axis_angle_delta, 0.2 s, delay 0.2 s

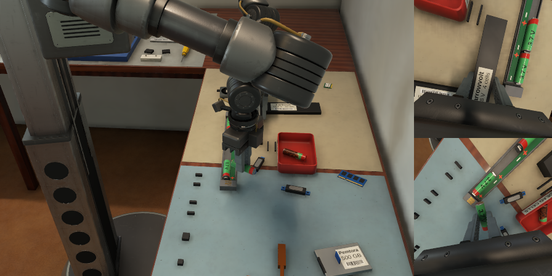R 362 -191 73, 0 0 -100, 66 75 0, 17. L 448 92 18, -6 -30 -95, -98 18 0, 41. Base. Camera 225 -989 779, 5 79 -61, 99 -10 -4

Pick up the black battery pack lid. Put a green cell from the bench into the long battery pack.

right position: -1.3 6.4 0.0; rotation: 0.00 0.00 -1.00 31.9; gripper: 0.0
left position: 0.0 0.0 0.0; gripper: 3.8
base: 0.0 0.0 0.0
